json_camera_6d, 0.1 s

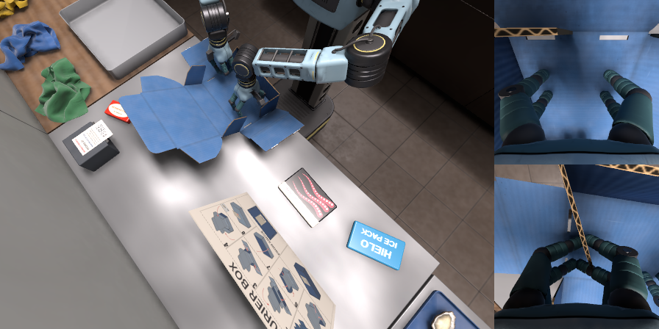R -93 -368 883, 2 31 95, 69 69 -24, 0, tips 18 4 124, 19 17 129, -19 5 120, -19 -6 121. L 1 -225 851, 2 31 95, -82 55 -16, 76, tips 19 46 131, 19 -46 131, -19 -47 131, -19 46 131. Base. Camera 1577, -2 -31 -95
{"right": {"position": [-0.093, -0.368, 0.883], "rotation": [0.727, -0.657, 0.197, 0.686, 0.687, -0.240], "gripper": 0.000, "thumb": [0.018, 0.004, 0.124], "index": [0.019, 0.017, 0.129], "middle": [-0.019, 0.005, 0.120], "ring": [-0.019, -0.006, 0.121]}, "left": {"position": [0.001, -0.225, 0.851], "rotation": [0.573, 0.776, -0.263, -0.819, 0.550, -0.162], "gripper": 0.076, "thumb": [0.019, 0.046, 0.131], "index": [0.019, -0.046, 0.131], "middle": [-0.019, -0.047, 0.131], "ring": [-0.019, 0.046, 0.131]}, "base": [0.000, 0.000, 0.000]}

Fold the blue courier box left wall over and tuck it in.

{"right": {"position": [-0.093, -0.368, 0.884], "rotation": [0.728, -0.656, 0.198, 0.685, 0.689, -0.236], "gripper": 0.000, "thumb": [0.018, 0.019, 0.113], "index": [0.019, -0.003, 0.120], "middle": [-0.020, -0.001, 0.117], "ring": [-0.019, 0.003, 0.115]}, "left": {"position": [0.005, -0.224, 0.855], "rotation": [0.580, 0.772, -0.261, -0.814, 0.557, -0.164], "gripper": 0.076, "thumb": [0.019, 0.046, 0.131], "index": [0.019, -0.046, 0.132], "middle": [-0.019, -0.046, 0.131], "ring": [-0.019, 0.046, 0.131]}, "base": [0.000, 0.000, 0.000]}
